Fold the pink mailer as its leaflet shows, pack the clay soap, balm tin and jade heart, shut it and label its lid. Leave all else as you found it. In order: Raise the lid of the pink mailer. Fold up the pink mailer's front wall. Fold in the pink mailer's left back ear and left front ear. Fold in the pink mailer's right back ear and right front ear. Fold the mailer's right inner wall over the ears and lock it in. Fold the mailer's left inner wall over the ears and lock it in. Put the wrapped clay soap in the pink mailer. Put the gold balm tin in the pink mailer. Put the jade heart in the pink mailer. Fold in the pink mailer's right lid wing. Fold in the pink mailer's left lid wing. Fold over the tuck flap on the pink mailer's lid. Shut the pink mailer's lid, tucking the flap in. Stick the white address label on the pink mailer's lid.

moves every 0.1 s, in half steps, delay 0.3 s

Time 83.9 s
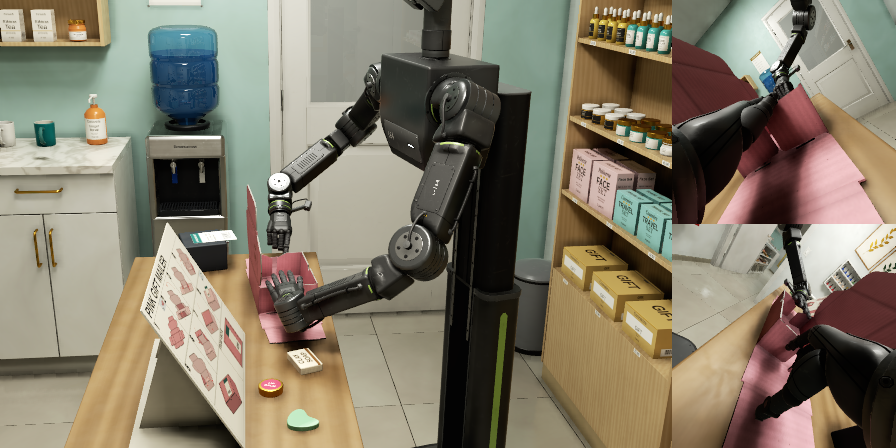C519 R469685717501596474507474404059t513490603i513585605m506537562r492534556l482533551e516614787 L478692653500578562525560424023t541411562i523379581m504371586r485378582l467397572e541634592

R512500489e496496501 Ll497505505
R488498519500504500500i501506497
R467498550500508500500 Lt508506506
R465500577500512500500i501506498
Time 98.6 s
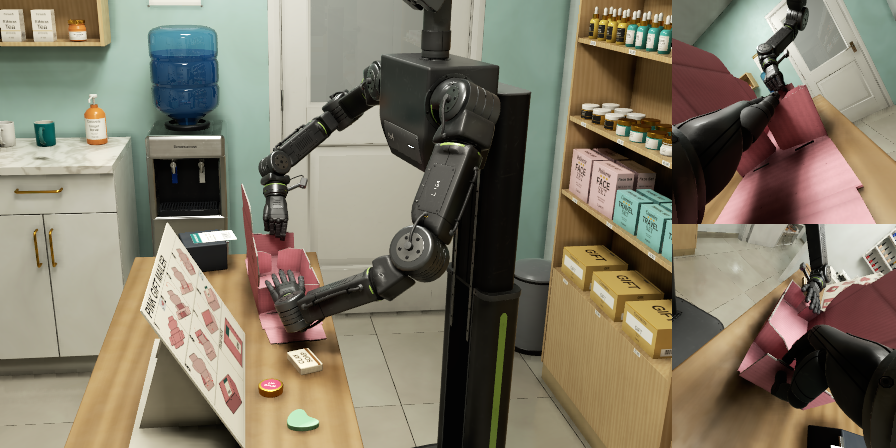C519 R467673718498600505510505401000t514527591i517539591m506538553r492535547l482535543e507601791 L478691653503578563528560425024t543412562i523379581m504371586r485378582l465396570e542634592

Lt502501501l501508509
Lt501501501l501509510
Lt502501501
R501500496503500499500 Lt500501501l501511511
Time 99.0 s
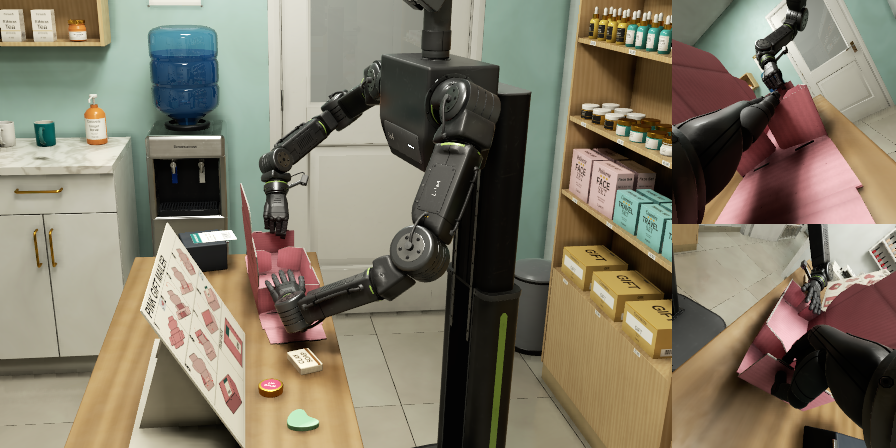C519 R467673718498600507510507401000t514527591i517539591m506538552r492536547l482535543e507602791 L478691653503577563528560425024t543412562i523379581m504371586r485378582l465395569e542634592

R502502492511500499500 Lt501501501
R502502486517500499500 Ll501511511
R504504482523500501500 Lt497499501
R505502478523500501500 Lt502502502l501509509
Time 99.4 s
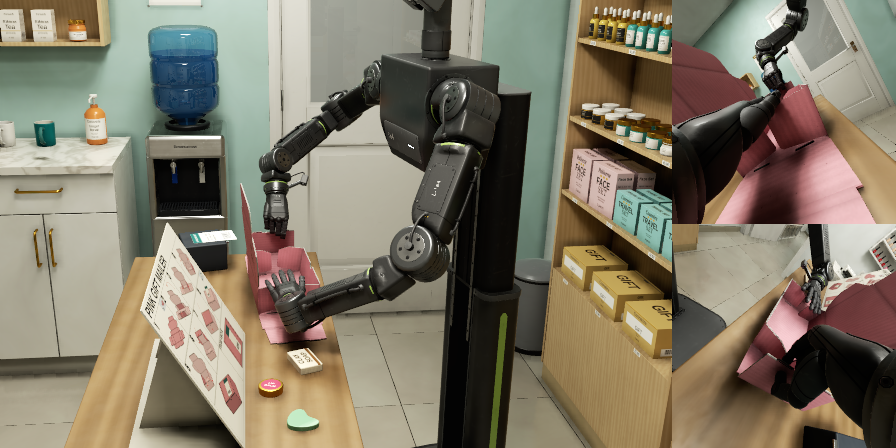C519 R467673718498600509510509401000t514527591i517539591m506538552r492536547l482535543e506602791 L478691653503577563528560425025t544412562i523379581m504371586r485378582l466397571e542634592

R504500474518500502500 L510520503t500501502
R507494466 Lt499500501
R508486463 Lt500501501
R507482465 Lt499501501
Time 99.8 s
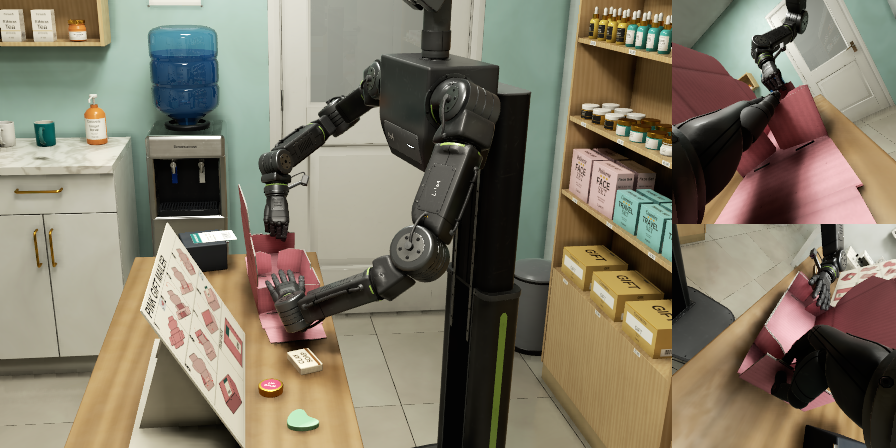C519 R468673715497598521510521403000t514527591i517539591m506538552r492536547l482535543e504606787 L478691653503578563528560425025t545413562i523379581m504371586r485378582l466397571e542634592

R507488473t502514493i503488488 Lt499501502l498508507
Lt501501503l497508507
Lt503502503l497507507
Lt500501503
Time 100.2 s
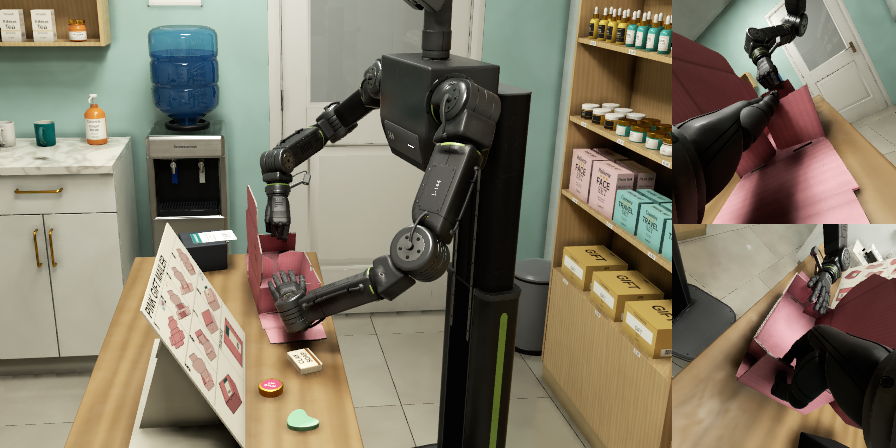C519 R469671710497597523510523403000t514527591i517539591m506538552r492536547l482535543e503609785 L479691653504578563528560425024t542412561i523379581m504371586r485378582l469399573e542634592

Ll496507507
hold
Lt499501502
R501502496 Lt499502502l496509508
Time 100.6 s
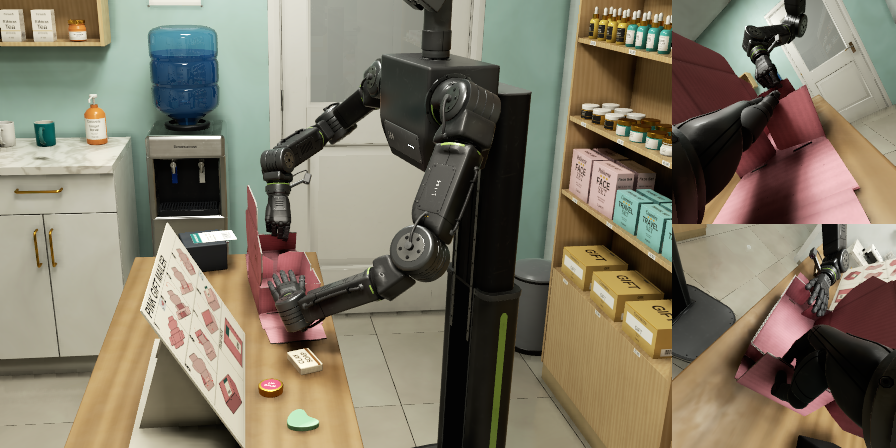C519 R469671710497597523509523403000t514527590i517539591m506538552r492536547l482535543e503610784 L479691653503578563527560425024t543411562i523379581m504371586r485378582l468397572e542634592

R502494488 Lt500502502
R502484480498498499500 Lt499501502l496508507
R504476470 Ll497507506
R505474466 L503522499499500496500t499501502
R506478462 Lt499501502
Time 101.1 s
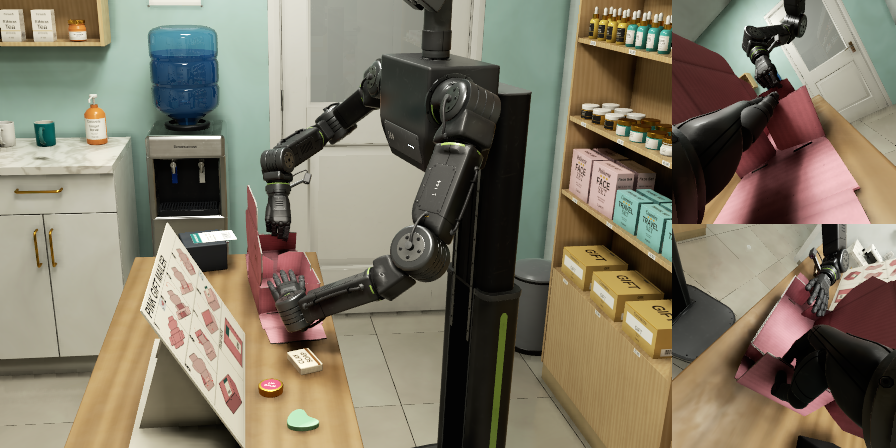C519 R469670709497597523509523403000t514527590i517539591m506538552r492536547l482535543e502610784 L479691653503578563527560425024t541411562i523379581m504371586r485378582l467398573e542634591

R505484464 L502522501499500497500l497506506
R504492468 L502522501499500497500
R504496476499500497500 L502524501498500499500
R499498502487500496500
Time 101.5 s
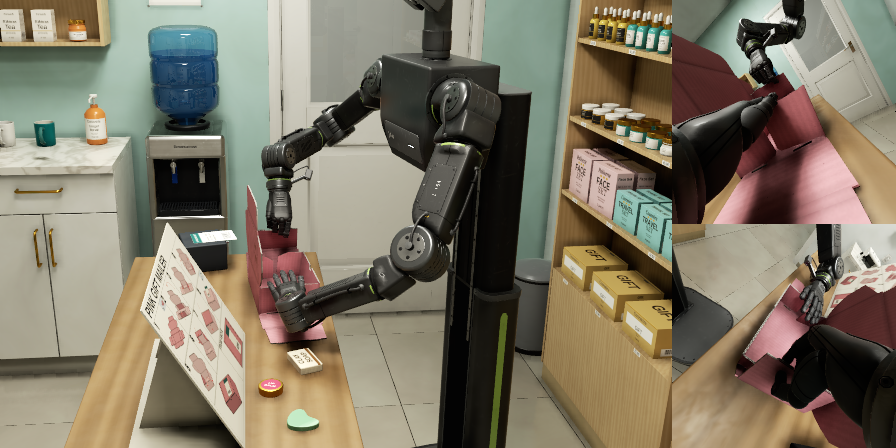C519 R470666704496597522510522403000t514527591i517539591m506538552r492536547l482535543e500612781 L479691653502578563526560425023t539410562i523379581m504371586r485378582l467399573e542635592

R495498530470498495500
R488500555458498495500t502514494i503487487
R487504567451500495500 Lt504503504
R484512570451500495500
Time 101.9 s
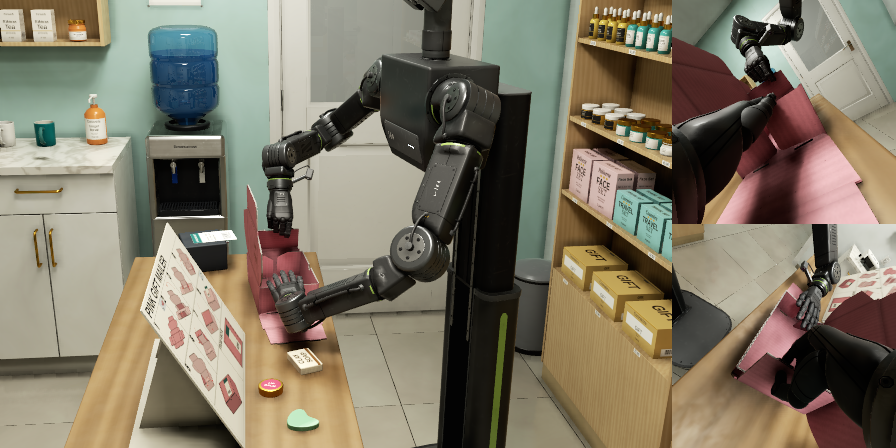C519 R471665702497598519510519402000t514527591i517539591m506538552r492536547l482535543e501612782 L478692653500578563525561424022t537410561i523379581m504371586r485378582l467397572e542635592

R484518570451502495500 Ll497507506
R483526566453502495500
R485528560457502497500 Lt505504504
R488524542469502498500 Lt505504505l497505505
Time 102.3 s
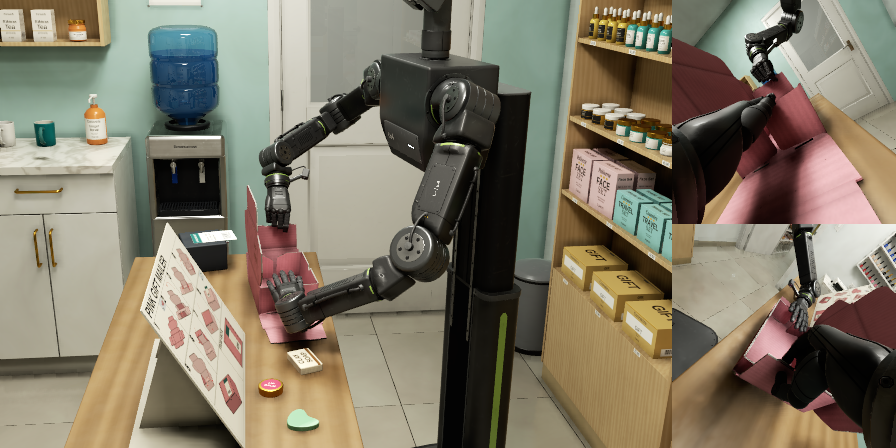C519 R469666711501600493512493401000t513527591i517539590m506538552r492536547l482535543e508601792 L478692654500578562524561424022t537410561i523379581m504371586r485378582l467397572e542635592

R493514523 Lt506504505l497505505
R496506507492500499500 Lt507505505
Lt506505505l497507507
Lt505505505
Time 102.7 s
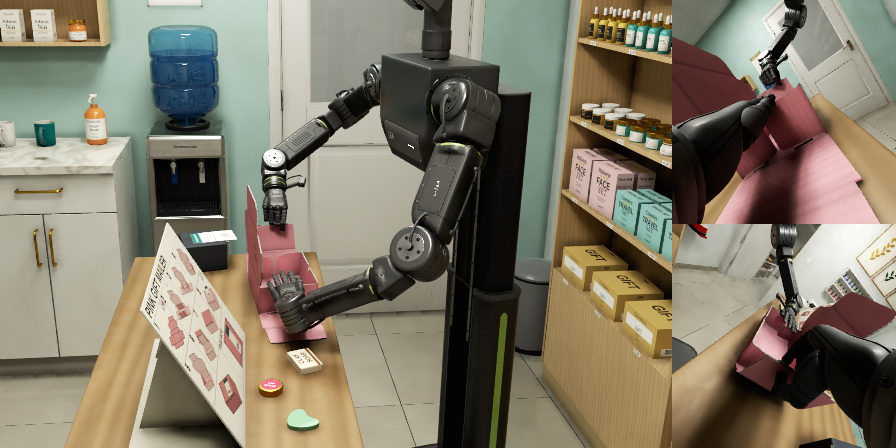C519 R467669720503596471511471405000t514527591i517538590m506538552r492536547l482535543e513602793 L478692654501578562525560424022t536410562i523379581m504371586r485378582l467398572e542635592

Lt508505505
Ll497507506
Rt503511495i502491493 Lt509505504
Rt503506502i500498504m499498508 Lt507505504
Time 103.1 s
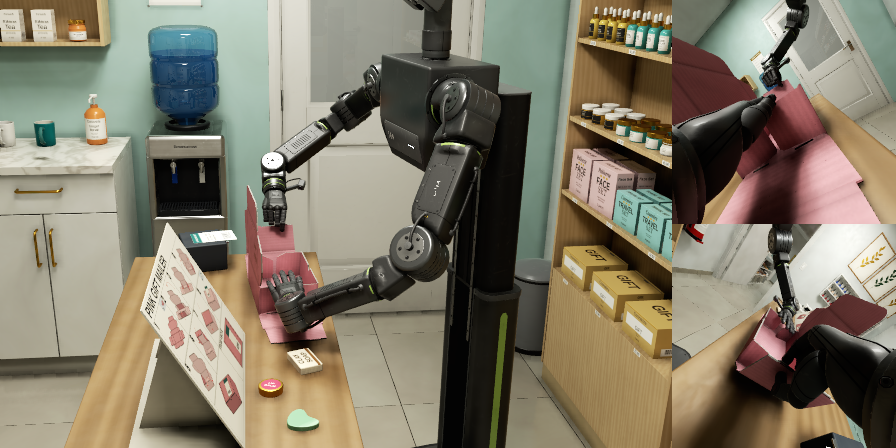C519 R467670720503595469511469406000t514527591i517538590m506538552r492536547l482535543e513602793 L478692653501578563525560424023t538410563i523379581m504371586r485378582l467397572e542635592

Rt502492512i497521516m499503531r500500501l500499501 Ll497505505
Rt498473514i500538517m498528549r500497503l500500502 Lt509506504
Rt496467509i503543509m497550543r500499504l500499503
Rt496473502i504530500m499545524r500499507l501498505 Lt510506505
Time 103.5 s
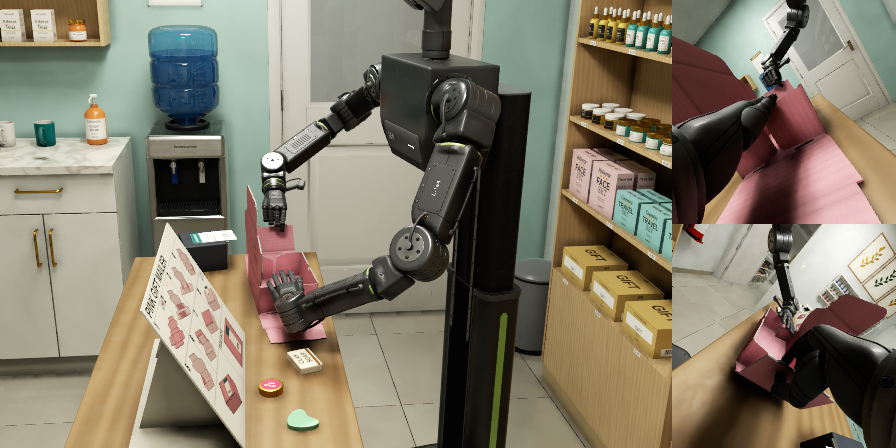C519 R466670720503595469511469406000t515527595i516542597m506535563r492536547l482535543e513602793 L478692654501578563525560424023t538410562i523379581m504371586r485378582l467398573e542635592

Rt500484498i504516497m502530505r500500505l500499503 Lt509506505
Rt501492498m503513499r500499504
Rl500500501 Ll497506505
R499498502t500503501i500497501m501499500r500500501l501499502
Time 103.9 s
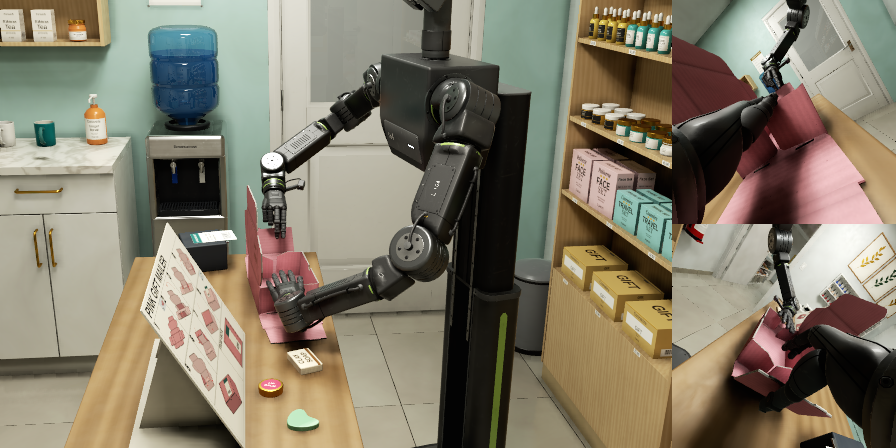C519 R467670720503595469511469406078t512493604i519585606m503583606r492534554l482533548e513602793 L478692653501578563525560424023t541411562i523379581m504371586r485378582l467398572e541635592

R495484528502498501500t500509501i500491501m500492500 Ll497505505
R489468561504496501500t500515501i500486501m500488500
R480462586t500513500m500489500e493432523
R476468595t500510500i500491500m500488500e494440519
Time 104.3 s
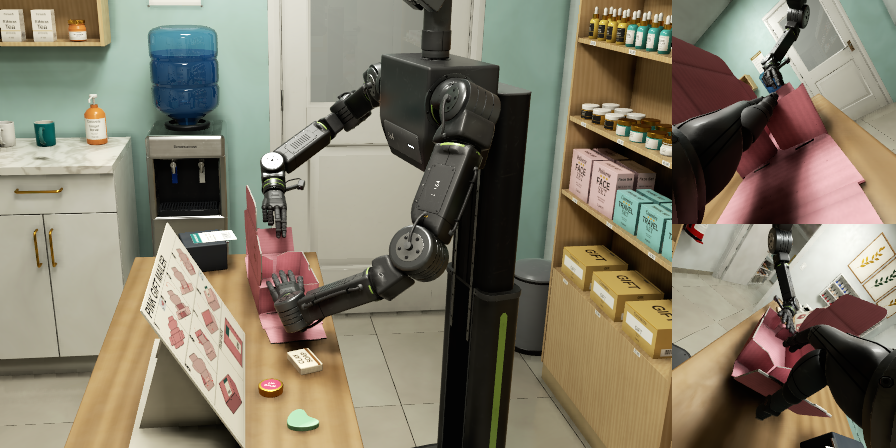C519 R466669721503595469511469406079t513493604i520584606m505586606r492534556l482533549e513601794 L478692653501578563525560424023t540411562i523379581m504371586r485378582l467398573e541635592

R470492587494500498500t500511500i500490500m500488500e496482505
R466518571488502498500t500507500i500491500m500489500e503532490 Lt507505504
R473538538484502497500t500506500i500497500m500495500
R484550503486500498500t500500499i500499500m500499500
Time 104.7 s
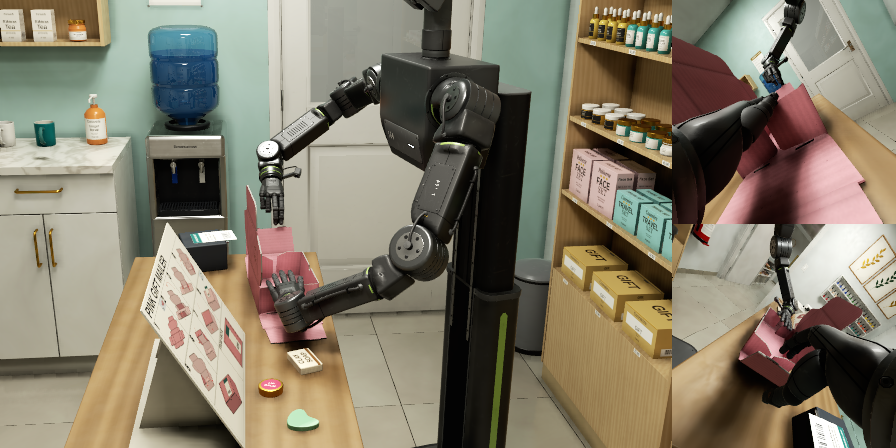C519 R462665737503595469512468406045t513510605i520568606m505569605r492534556l482533550e513592797 L478692653501578563525560424023t541411562i523379581m504371586r485378582l467397572e541634592

R493556477488498498500t500506499i500496499m500498499r500500499
R498554461490498499500t500501500i500498500m500499500 Lt507505504
R501544446488498498500t500503500i500497499m500497499
R506528430484496497500t500499500i500501500m500500501 Lt506505504
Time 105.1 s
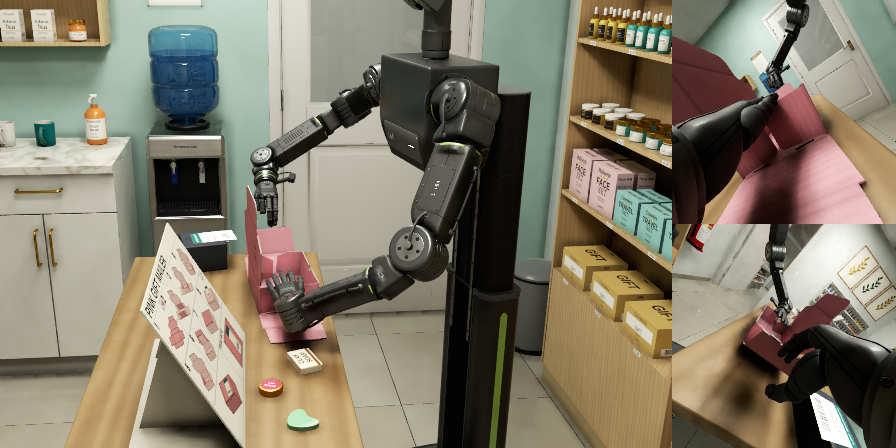C519 R459671740504592461511461409039t513514604i520565606m505565605r492534556l482533550e513603793 L478692654501578563525560424023t540411562i523379581m504371586r485378582l467397572e541635592

R510512417480496498500t500499500
R512500411478494497500m500501500 Lt506504504
R512490411474494496500e496538467
R512486411472492495500e492536466 Lt505504504
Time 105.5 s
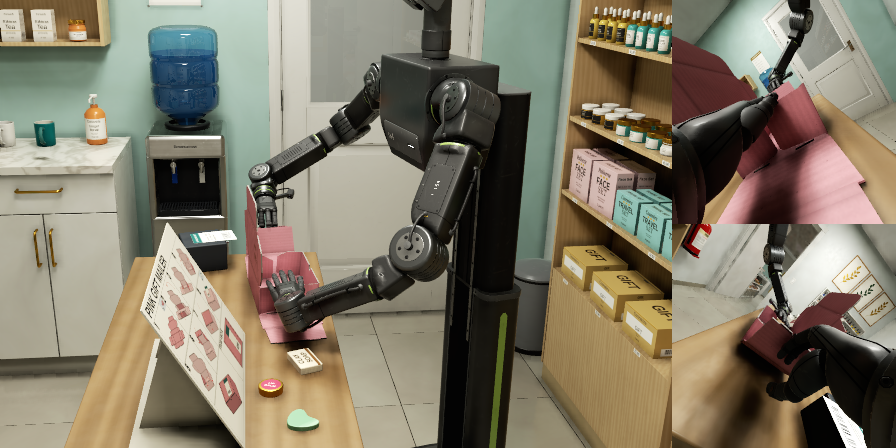C519 R460677730506588453513453413036t513515604i520564605m505564606r492534555l482533550e513613786 L478692653501578563525560424023t540411562i523379581m504371586r485378582l467397572e542635592

R511488415476492496500
R508496418482490498500
R507504427494492500500 Lt505504504
R509512434506496502500
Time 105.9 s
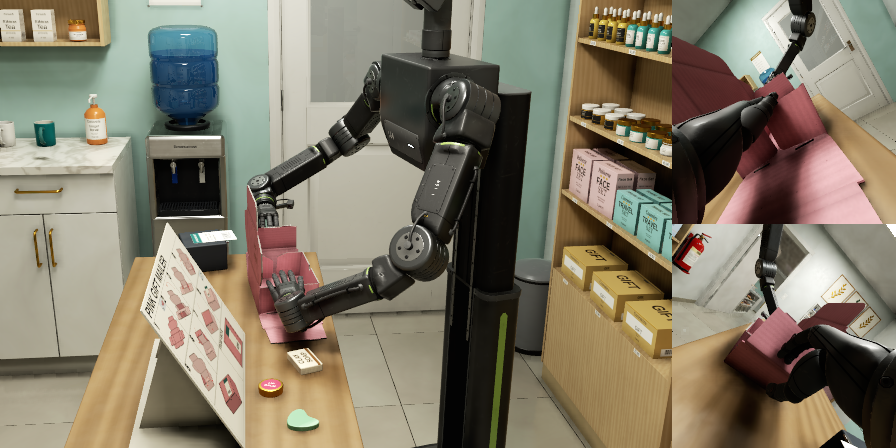C519 R462675715510580441515441421036t513515604i520564605m505564605r492534555l482533550e512620781 L478692653501578563525560424023t539411562i523379581m504371586r485378582l467397572e541634592

R510516444522498505500 Lt504503504
R508518456535500507500
R506516468543500510500i500501500m500500501 Lt503503504
R503514478547502511500
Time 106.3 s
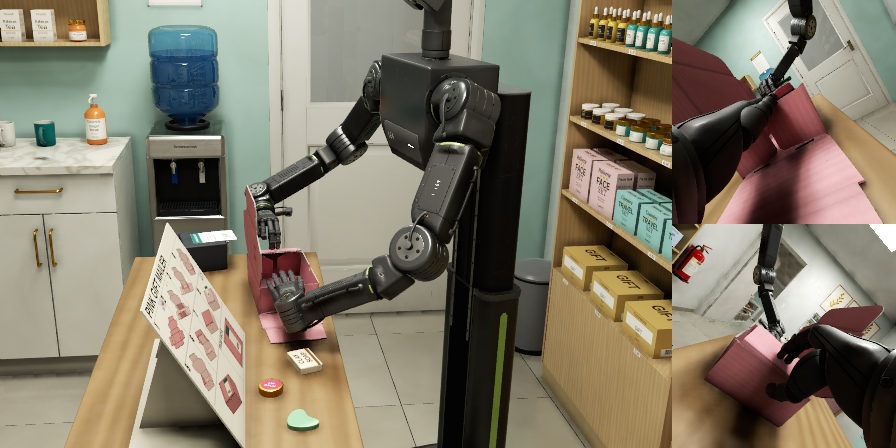C519 R464676704512581442518441421037t513515604i520564605m505564605r492534555l482533550e510623777 L478692653501578563525560424023t539411562i523379581m504371586r485378582l467397572e542634592

R503514484549502512500
R502514486547502511500
R502510488535500507500t500506500i500498500m500497500
R501504492520500504500t501509499i500496500m500496499r500500498l500500498 Ll497506506
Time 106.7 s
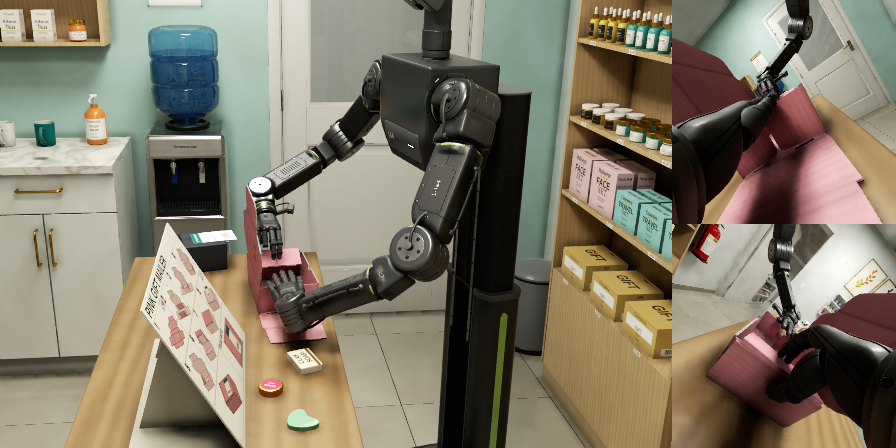C519 R464679701506594468521467408039t512513604i520565605m505565605r492534555l482533550e507619779 L478692653500578563525560424022t538410562i523379581m504371586r485378582l467397572e542635592

Rm500497499
Rt501510499m500497499r500500497 Lt505504504
Rt500507500i500499500m500499500l501500498 Ll497506506
Rt500505500r500500498
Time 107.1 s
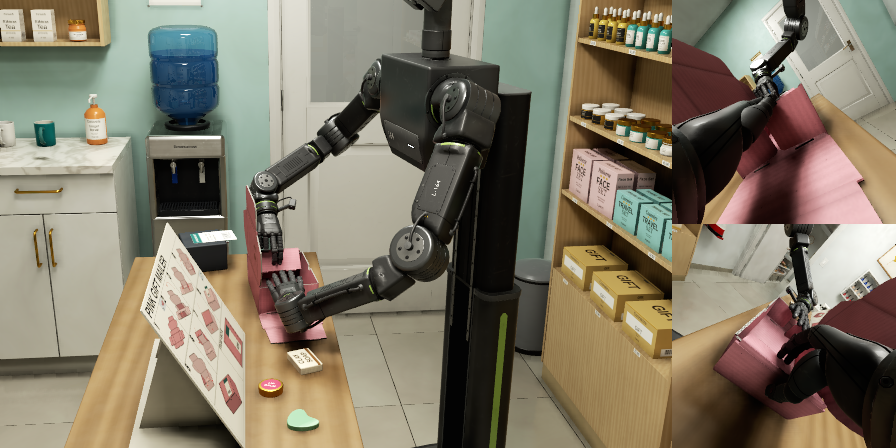C519 R464680700504598479521479405037t513513604i520563605m505563605r492534554l482533548e504617779 L478692653500578563525561424022t538410562i523379581m504371586r485378582l467396571e542635592

Rt500506499r500501498l500501499
R499502497498500499500t501512498i499496499m500497499l500501499 Lt505504505
R497502501496500499500t501517497i499494499m500495499 Lt505503505
R499504502495500503500t501517497r500501498l500501498
R499506502496500507500t501519496i500493499m500493499
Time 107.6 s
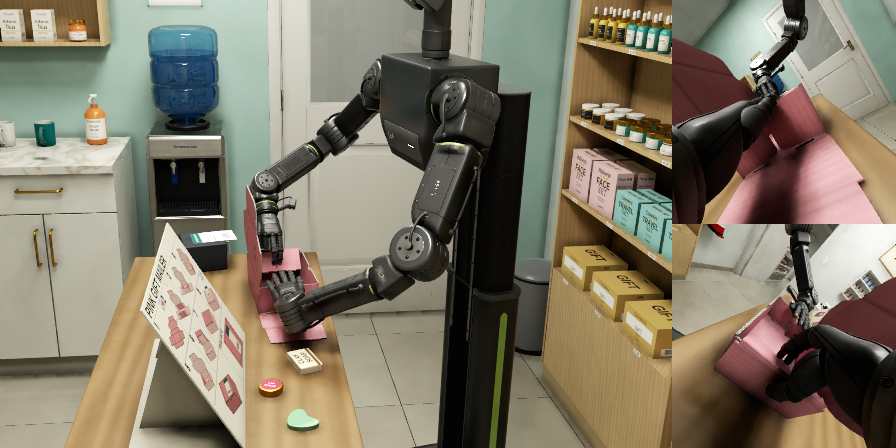C519 R464680700504598479521479404037t513513605i520563605m505563605r492534551l482533546e504617779 L478692653501578563525560424023t537410562i523379581m504371586r485378582l467396571e542635592

R502508501501500511500t501520496i500493499m500493499 Lt507505504
R502508501505500512500t501517496i499491498m500492498r499501498l500500499 Lt508506504
R503510499510500514500t501517495i499491498m500493498 Lt509506504
R503512497516500516500t501516495i499492498m500494498l500501499 Ll497507506
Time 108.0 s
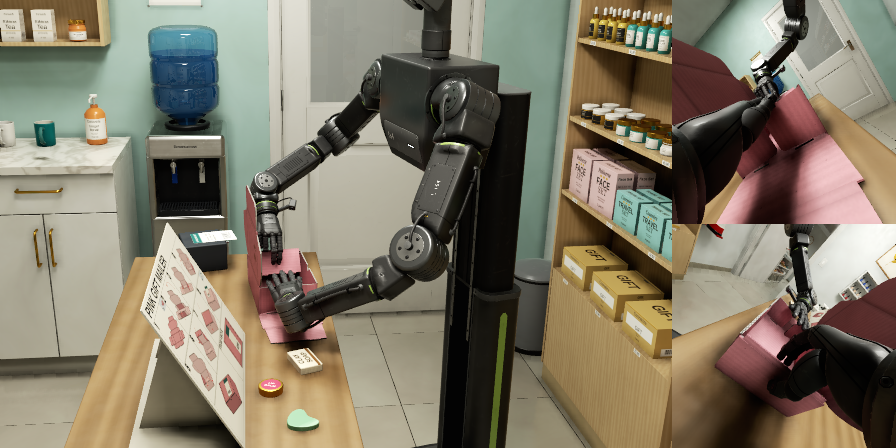C519 R464681701502597477521478405025t513521604i520559605m505559604r492535549l482534544e505617780 L478692654500578562525560424022t538410563i523379581m504371586r485378582l467396571e542635592

R504512495519502519500
R504512495522502522500 Lt509505504
R504514495525504521500 Lt510505504l497505505
R504516495525504519500r500500499
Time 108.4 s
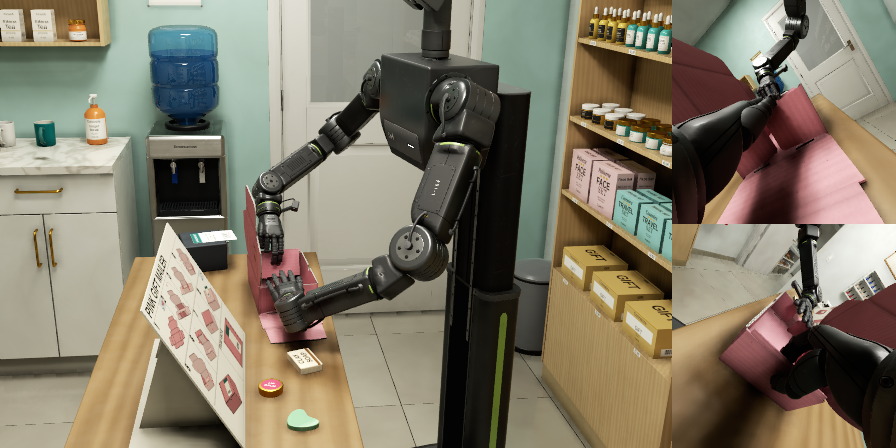C519 R464682702494598484523486404015t513526603i519554604m505553603r491536548l482535543e505615781 L478692654501578563525560424023t538411563i523379581m504371586r485378582l467397572e541634592

R502518494526506517500m500497500 Lt509506504
R502518494523504514500 Lt510507505
R499518496518504510500e495510490 Lt511508505
Lt512507504l497507507
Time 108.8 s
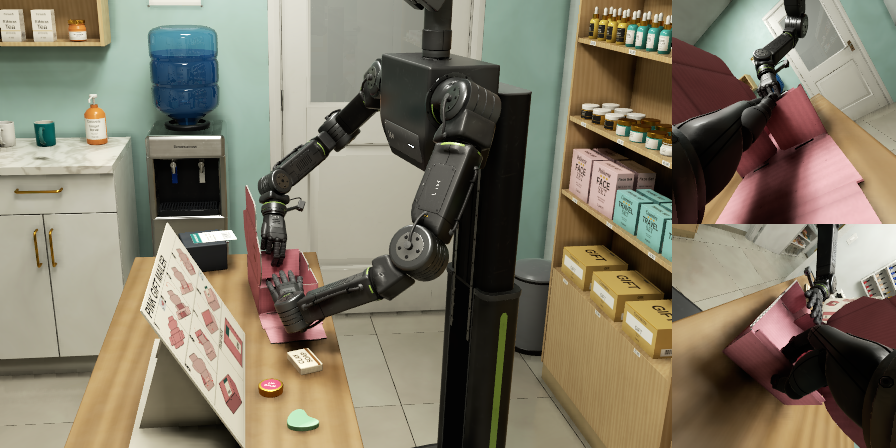C519 R464683702482598497521501402014t512526603i519553603m505553603r491536547l482535543e505615782 L478692653501578563525560424022t540410562i523379581m504371586r485378582l466397571e541635592

Lt512507504
hold
hold
R500510500503500499500
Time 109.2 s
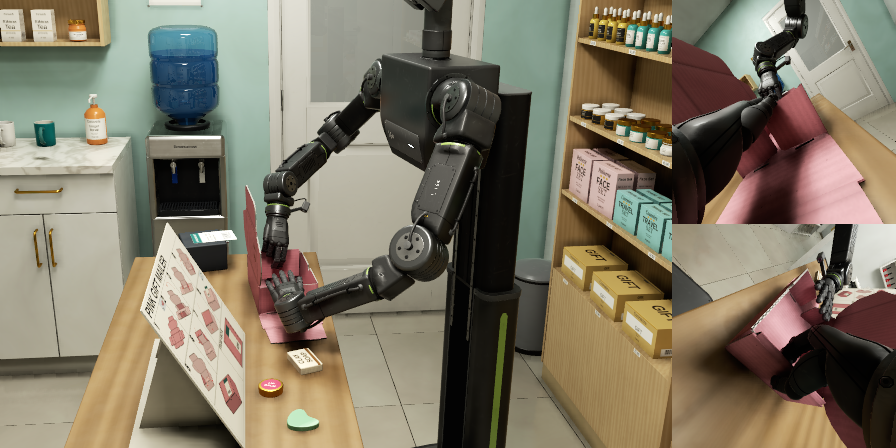C519 R464683702476597507519511402014t512526603i519552603m506552603r491536547l482535543e504615781 L478692653501578563525560424023t538411563i523379581m504371586r485378582l466397571e541635592

Rt503523491i500493498m499494497 Ll498506506
R499512502499498497500t503527489i499491498m499492497
R499510502492496498500t504529487i499489497m499489496 Lt512506503
R499508504487496496500
R499508504483496494500i499488496
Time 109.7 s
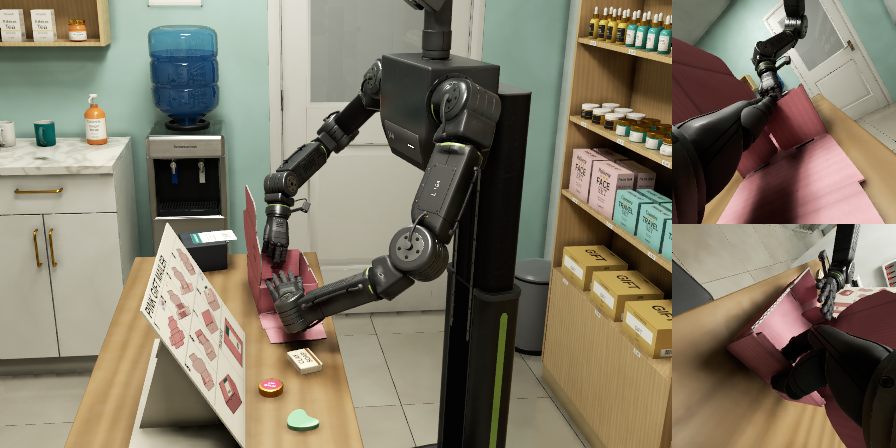C519 R464684702476597507518512402013t512526603i519552603m505552603r491536547l482535543e504615781 L478692653501578563525560424023t539411563i523379581m504371586r485378582l467397572e541635592

R499508504487498496500
R499508504 Lt512506503l497506506
R500510500506500502500
R501510498518502504500
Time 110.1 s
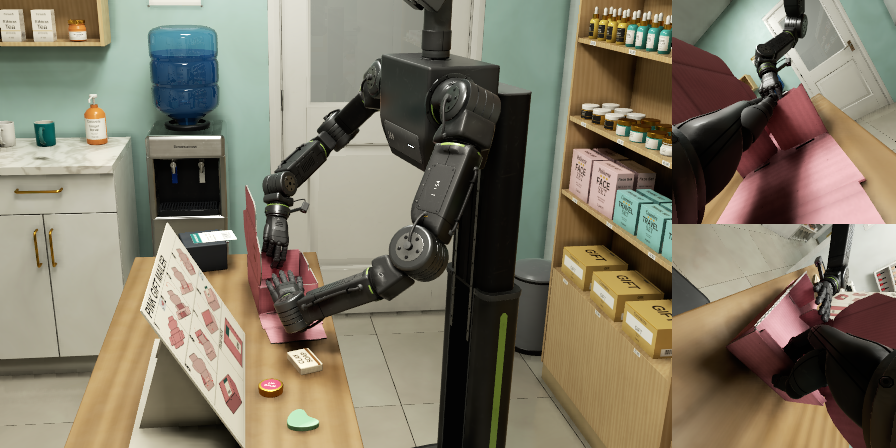C519 R464684702478598500521504402010t512528602i520551604m505551604r491536547l482535543e504614782 L478692653501578563525560424023t539411563i523379581m504371586r485378582l467397572e541635592

R501512496524504504500
R499512497524506504500 Ll496507506
hold
R500510500510502501500 Ll496506506
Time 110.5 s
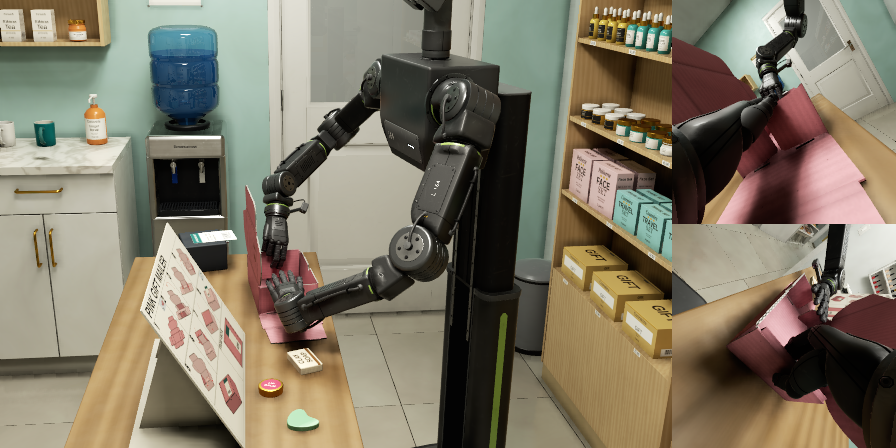C519 R464684703477597502520507402009t512529602i520551604m505551604r491536547l482535543e504614782 L478692653501578563525560424023t539411563i523379581m504371586r485378582l467397571e541635592

R500510500
hold
Lt511506503
hold
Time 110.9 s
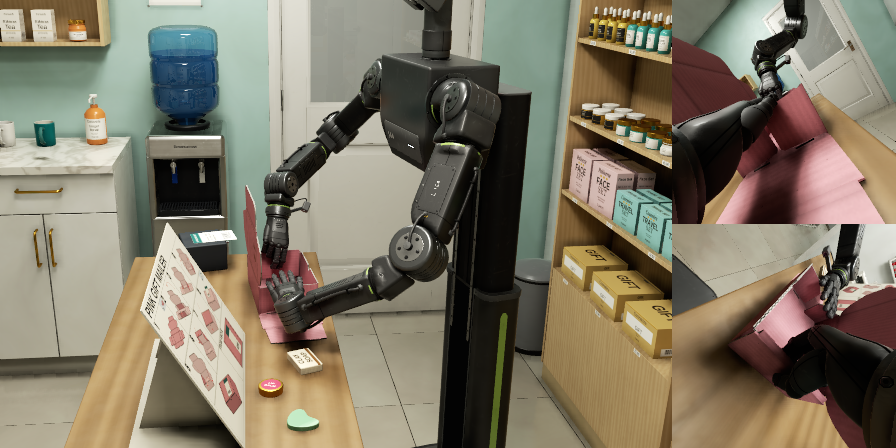C519 R464684703475596511518516403009t512529602i520550604m505551603r491536547l482535543e503616780 L478692653501578563525560424023t539411562i523379581m504371586r485378582l467397571e541635592

R499510502494498498500
R499508504479494493500 Ll497508507
R498506506473494493500 Lt511505503
R498506506475494494500 Ll496507507
R499506502489498496500t505524489 Lt510505503l496508507
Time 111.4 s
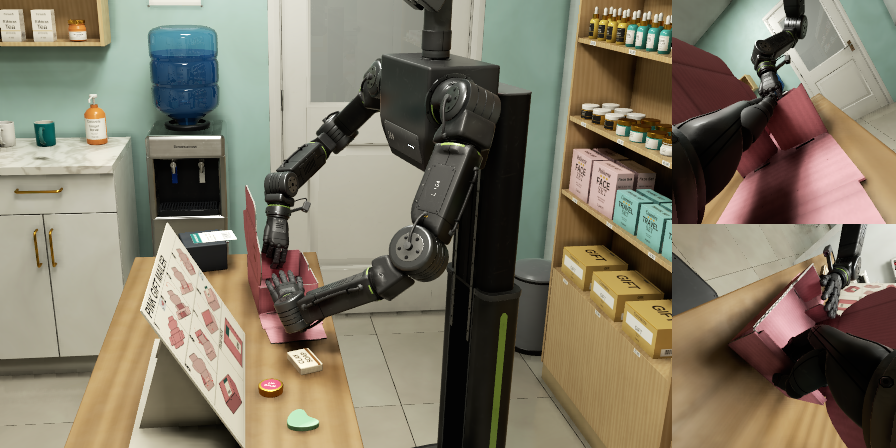C519 R464684703476597510518514403008t512529602i520550604m505551603r491536547l482535543e504615781 L478692653501578563525560424023t538411562i523379581m504371586r485378582l467396571e541635592

R501508498504500499500 Ll496508507
R502508494518504504500t504522490i498487495m500490495 Ll497507507
R502510494526506504500
R500510494523506505500 Lt510505503
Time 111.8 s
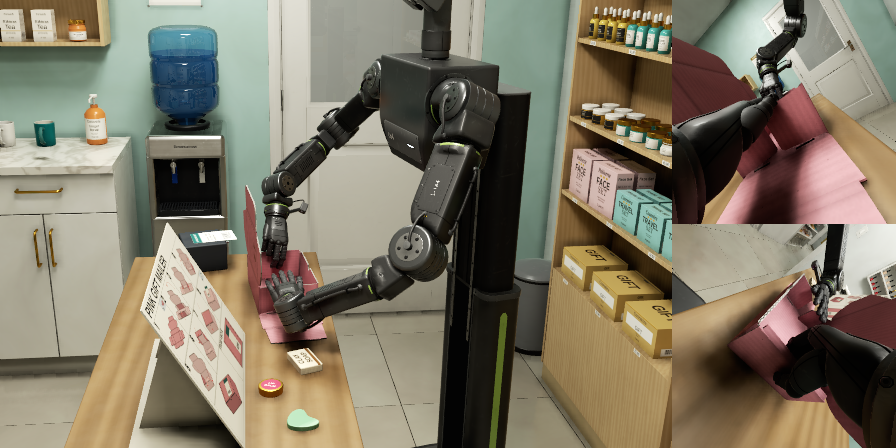C519 R464684703478598498521502402007t512531601i520551604m505551604r491536547l482536543e504613783 L478692653501578563525560424023t539411562i523379581m504371586r485378582l466397572e541635592

R499510496516504503500
Lt509504503
R501508498
Ll498508508
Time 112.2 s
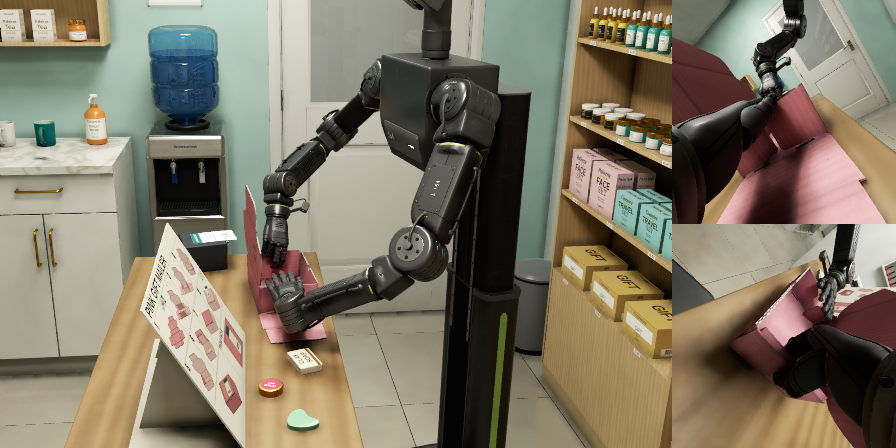C519 R464684703476597510518514403006t512531602i520550604m505550603r491536547l482536543e503615781 L478692653501578563525560424023t538411562i523379581m504371586r485378582l466396571e541635592

hold
R501508498499498497500 Lt509505503
R502506501487496496500
R501504503475494492500
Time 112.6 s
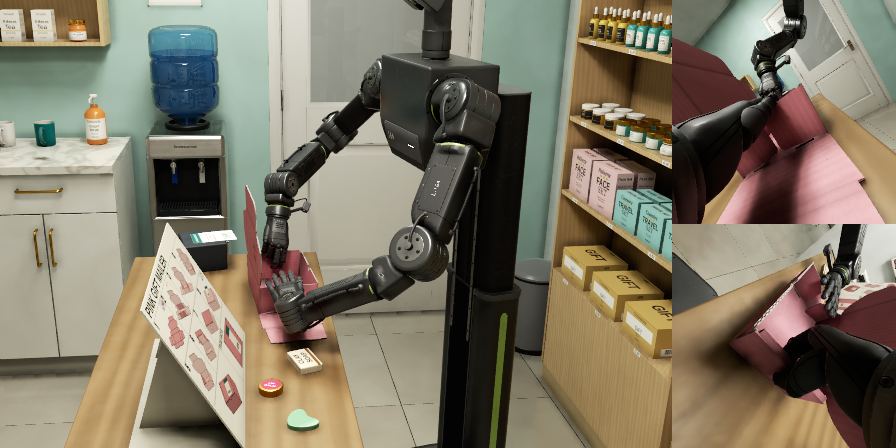C519 R464684703475596512517516403006t512530602i520549604m505550603r491536547l482536543e503615780 L478692653501578563525560424023t539410562i523379581m504371586r485378582l466397571e541635592

R499504504473494493500t505524489
R499504502478496495500 Ll498508508
R501506498496498499500
R501508496512502502500
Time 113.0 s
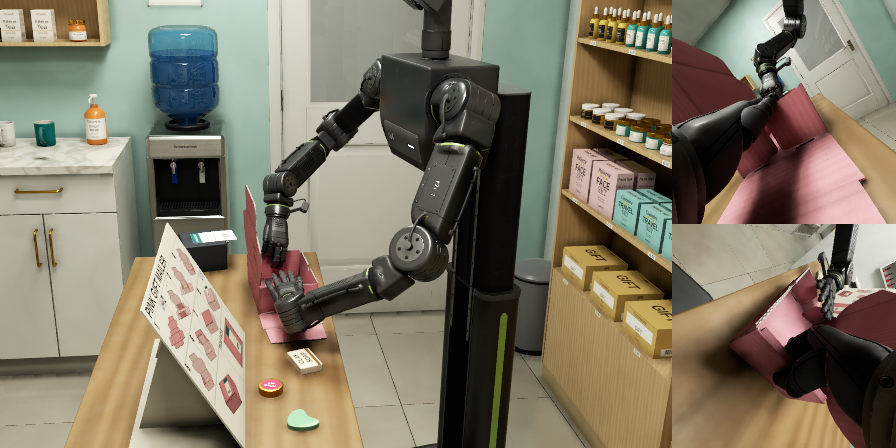C519 R464684703478598500521504402006t512531602i520549604m505549603r491536547l482536543e504613782 L478692653501578563525560424023t539411562i523379581m504371586r485378582l466397571e542635592

R502508494524504504500
R502510492526506504500
R502508494520504504500
Ll499508508
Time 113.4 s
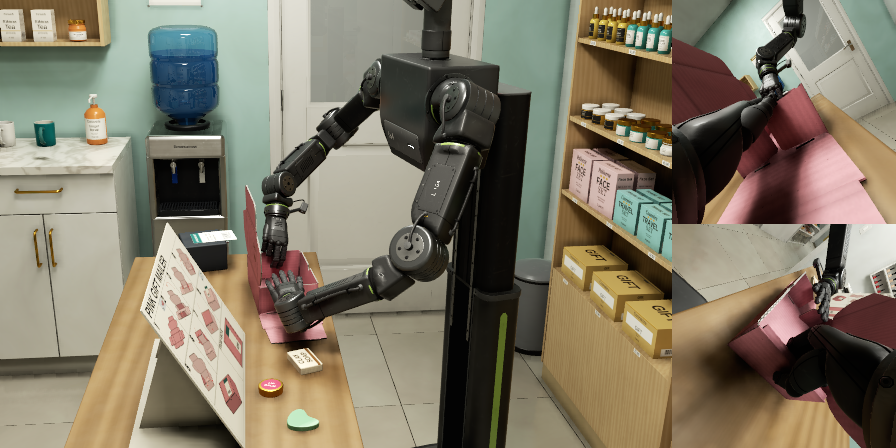C519 R464684703477597503520508402005t512532602i520549604m505549603r491536547l482536543e503613782 L478692653500578563525560424023t539411562i523379581m504371586r485378582l466397571e541635592

hold
hold
hold
R499510497497500491500
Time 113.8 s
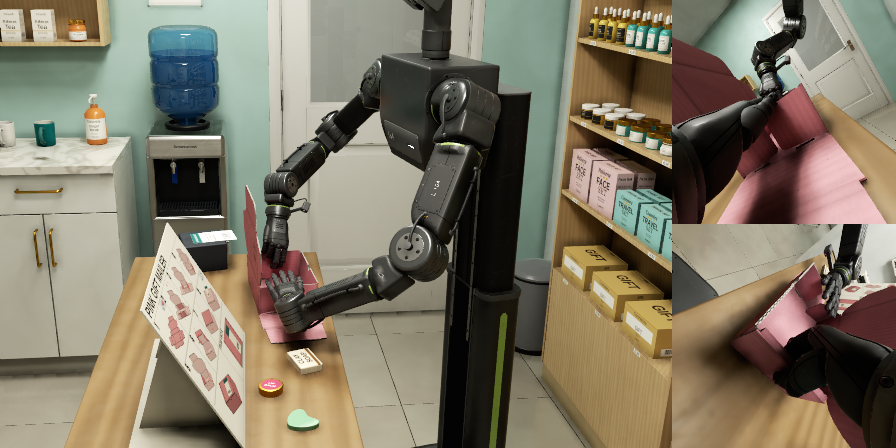C519 R464684703475596512518517403005t512531602i520549604m505549603r491536547l482536543e503615781 L478692653500578563525560424023t539411562i523379581m504371586r485378582l467397572e541635592

R498512499494498481500
R496514499490498474500
R496518501488498471500 Ll498508508
R496520501490498472500t504524488i498492496
R495522503492500474500
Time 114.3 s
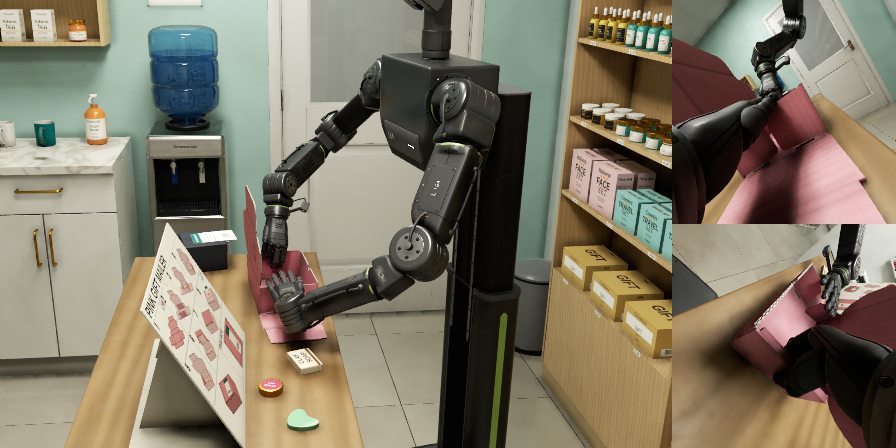C519 R464684703480598510519513403004t512531602i520548604m505548603r491536546l482536543e502615780 L478692653500578563525560424023t539411562i523379581m504371586r485378582l467397572e541635592

R494524504494500479500
R492524504495500484500
hold
R492526504497502489500
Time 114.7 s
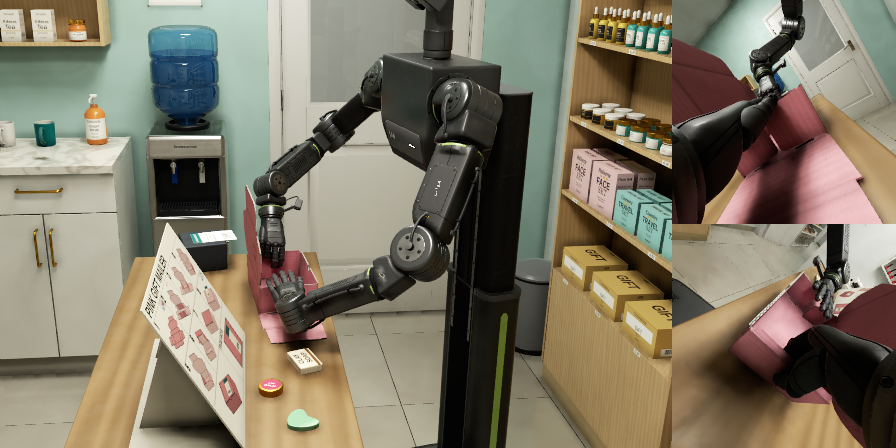C519 R464684703492600505522506403005t511529603i519546602m505546602r492536545l482536543e500615779 L478692653500578563525561425023t538411562i523379581m504371586r485378582l467397572e541635592

hold
Lt509504502l498508507
hold
hold
